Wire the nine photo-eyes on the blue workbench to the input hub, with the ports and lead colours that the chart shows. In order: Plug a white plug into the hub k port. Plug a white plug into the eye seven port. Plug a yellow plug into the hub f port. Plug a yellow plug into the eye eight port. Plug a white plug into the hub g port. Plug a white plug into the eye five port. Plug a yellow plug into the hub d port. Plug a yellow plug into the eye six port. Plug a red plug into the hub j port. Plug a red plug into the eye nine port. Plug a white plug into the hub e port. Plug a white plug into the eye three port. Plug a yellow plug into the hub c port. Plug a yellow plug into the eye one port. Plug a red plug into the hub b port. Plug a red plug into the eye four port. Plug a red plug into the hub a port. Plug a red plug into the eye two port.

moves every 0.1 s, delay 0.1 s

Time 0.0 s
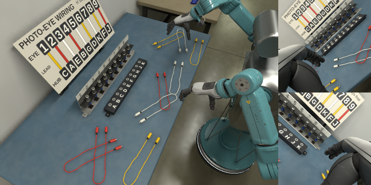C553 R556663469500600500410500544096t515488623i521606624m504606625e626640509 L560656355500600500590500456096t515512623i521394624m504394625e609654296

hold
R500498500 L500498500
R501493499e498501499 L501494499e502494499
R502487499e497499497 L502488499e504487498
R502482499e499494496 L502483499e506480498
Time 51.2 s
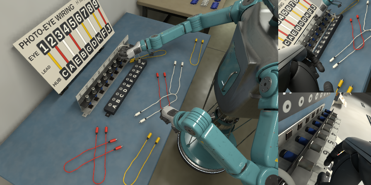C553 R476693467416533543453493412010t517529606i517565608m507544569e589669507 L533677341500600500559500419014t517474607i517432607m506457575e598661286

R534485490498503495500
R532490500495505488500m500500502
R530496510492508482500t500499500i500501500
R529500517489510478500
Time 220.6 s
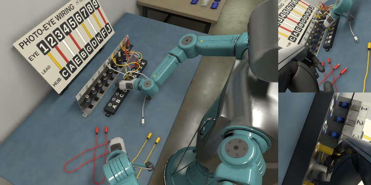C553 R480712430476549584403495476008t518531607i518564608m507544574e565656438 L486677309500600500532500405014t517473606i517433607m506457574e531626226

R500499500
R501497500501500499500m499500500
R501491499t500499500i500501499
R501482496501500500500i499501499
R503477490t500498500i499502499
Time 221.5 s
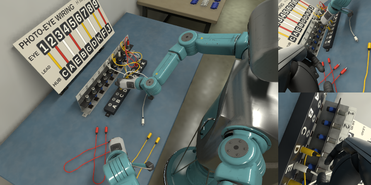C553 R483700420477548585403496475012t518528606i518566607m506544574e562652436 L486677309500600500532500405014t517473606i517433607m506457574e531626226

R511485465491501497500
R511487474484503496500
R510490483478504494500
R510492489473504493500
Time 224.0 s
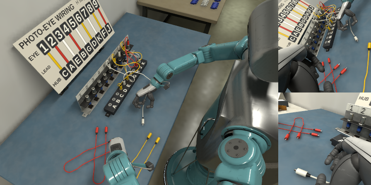C553 R508714382499582443400500502013t517527606i517567607m506544574e595677447 L486677309500600500532500405014t517473606i517433607m506457574e531626226

R499514481500499500500
R499517478
R499517480
R499516485
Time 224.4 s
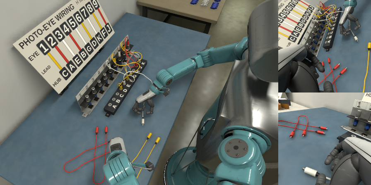C553 R508720374500582443400500501013t517527606i517567607m506544574e594682441 L486677309500600500532500405014t517473606i517433607m506457574e531626226

R500514490
R500511495
R500507498
R500504500
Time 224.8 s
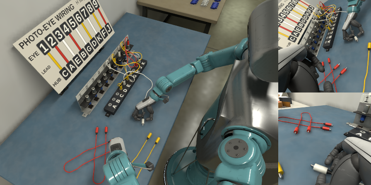C553 R508726371500582443400500501013t517527606i517567607m506544574e593684438 L486677309500600500532500405014t517473606i517433607m506457574e530626226

Rm501500500
Rt500499501
Ri500501501
hold
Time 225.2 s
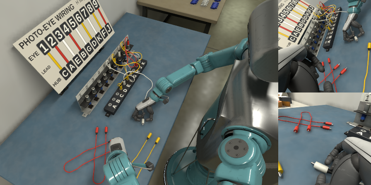C553 R508726371499582443400500501014t517527606i517567607m507544574e593684438 L486677309500600500532500405014t517473606i517433607m506457574e531626226

hold
R500501500
Rt500505500i500495500
hold
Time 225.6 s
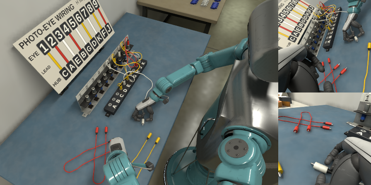C553 R507726371499582443400500501014t517527606i517567608m507544574e593684438 L486677309500600500532500405014t517473606i517433607m506457574e531626226

R501500500i500495500
Rt500502500i500495500
Ri500495500
Rt500502500i500495500
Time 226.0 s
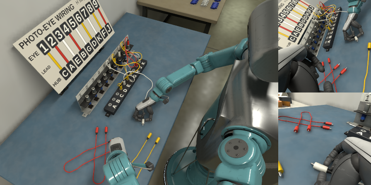C553 R508726371499582443400500501005t517532606i518561608m507543574e594684438 L486677309500600500532500405014t517473606i517433607m506457574e531626226

Rt500503500i501495500
Rt500501499i500498499
R500501500t501509496i502491495m500500498
Rt502516491i503484490m500500497
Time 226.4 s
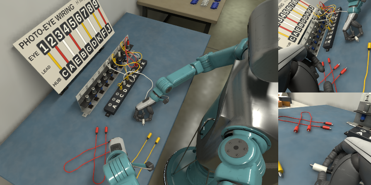C553 R508726371499582443400500502003t517532607i518558609m507543574e594684438 L486677309500600500532500405014t517473606i517433607m506457574e531626226

Rt503519489i504482488m500500497
Rt502518490i503483489m500500497
R500498500t501513493i502487492m500500497
R500494500t501509496i502490495m500500497
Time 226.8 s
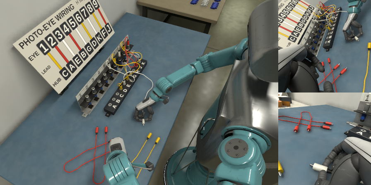C553 R508726371499582443400500501001t518534606i519557608m507544570e594684438 L486677309500600500532500405014t517473606i517433607m506457574e531626226

R499487500m500500497
R498478500503499500500m500500497
R497471501508498500500
R493467503516498500500t502511494i501489493m500500497
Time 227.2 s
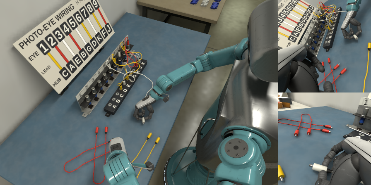C553 R507719371500584446400500501001t517534606i520557608m507544566e591681439 L486677309500600500532500405014t517473606i517433607m506457574e531626226

R491464504522498500500t502513493i501487492e467477500
R489463504526497501500t502515491i500485490m500501498e460471496
R488463504529496501500t503517490i500483489
R489464504530497501500t503519488i503482487
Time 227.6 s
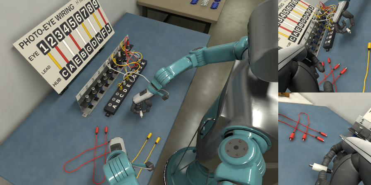C553 R503704374500597477400499497001t517534606i519557608m507544563e575670438 L486677309500600500532500405014t517473606i517433607m506457574e530626226

R489465505529497501500t503521487i504480486
R488466506529496502500
R485471508528494503500
R481481512526491503500t503519488i504481487
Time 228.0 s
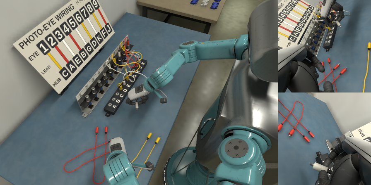C553 R498689378497598520400499491001t517535606i519557608m507545563e561656431 L486677309500600500532500405014t517473606i517433607m506457574e530626226

R477490516524487504500t502515491i503485490m500501499
R474497519523484506500t502511494i503488493m500501498e494481504
R472501521522483508500e498485508
R472502523521482509500t502514492i503486491m499500500e502490511
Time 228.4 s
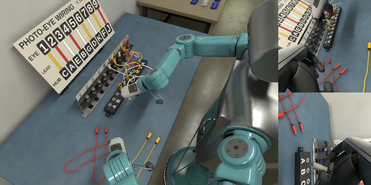C553 R487685387483584552404498471002t518534606i518557608m507546562e557647431 L486677309500600500532500405014t517473606i517433607m506457574e530626226

R473503523520482510500t502516491i504485490m500500501e505493513
R473503524519483512500t502518489i504483488
R472503525517483512500t502520488i504481487
R471504526513483511500i505480486
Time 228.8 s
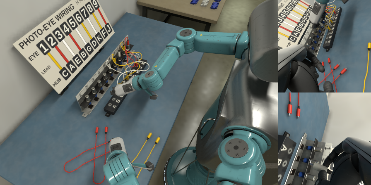C553 R474685397456560566416497446002t518534606i518557608m507546562e560645437 L486677309500600500532500405014t517473606i517433607m506457574e531626226

R469505528508484508500
R467507529503485504500t503520487e506496510
R468507528500488502500e502494505
R472505524499492501500
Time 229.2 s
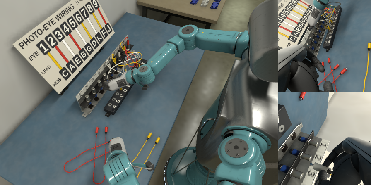C553 R459687409436548560430496428002t518534606i518557608m507546562e562644440 L486677309500600500532500405014t517473606i517433607m506457574e531626226

R477505520499495500500
R480503516
R484503513t502519488i504481486
R488502509t501515491i503484489m500500499
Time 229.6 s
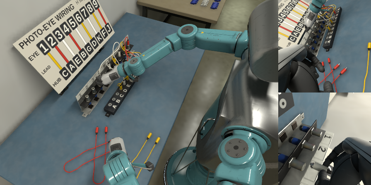C553 R449689417432548556435496424001t518535606i518557608m507546562e559643437 L486677309500600500532500405014t517473606i517433607m506457574e531626226

R493502505t501511494i503488492
Rt500509496i501490494
R500500501i502490494
Rm500500501
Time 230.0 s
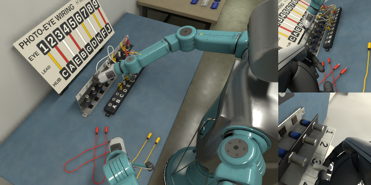C553 R446689420432548555435495424002t518534606i518557608m507546561e559644436 L486677309500600500532500405014t517473606i517433607m506457574e531626226

R500500500
hold
hold
R500503499501500502500
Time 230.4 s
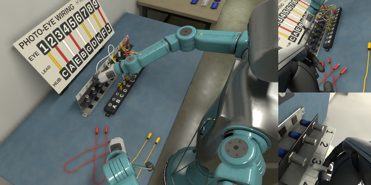C553 R446689420432549555435495424002t517534606i518557608m507546562e559644436 L486677309500600500532500405014t517473606i517433607m506457574e531626226

R500506499501500503500
R500507500
R500507500500500501500
R500506500
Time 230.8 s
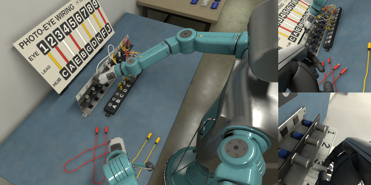C553 R446692420431546556435494424002t517534606i518557608m507546562e559648435 L486677309500600500532500405014t517473606i517433607m506457574e531626226

R500505500
Rt502512494i503488493
Rt502514492i503486491
Rt503516491i504484490
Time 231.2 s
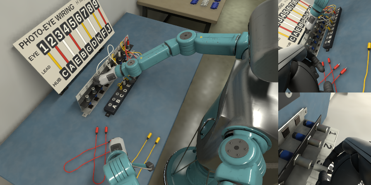C553 R446693419431546556435494424002t516534606i518557608m507546562e559648434 L486677309500600500532500405014t517473606i517433607m506457574e531626226

Rt503518489i504483488
Rt504521487i505480486
R500504501
R500506501
R501508501
